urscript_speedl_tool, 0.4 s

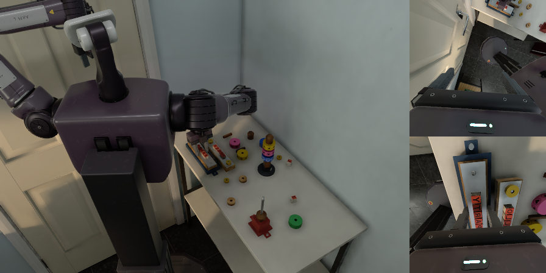R -75 1183 1149, 6 99 -10, 87 0 49, 41. L -412 642 1034, 0 100 0, 70 0 -71, 110. Base. Camera 1227, -4 69 73, 100 5 0

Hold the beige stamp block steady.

speedl(in_tool([-0.009, -0.001, 0.004, 0.00, 0.00, 0.00]), a=5) # right
rq_move(183) # right
speedl(in_tool([0.000, -0.001, 0.000, 0.00, 0.00, 0.00]), a=5) # left
rq_move(0) # left
set_base([0.000, 0.000, 0.000])
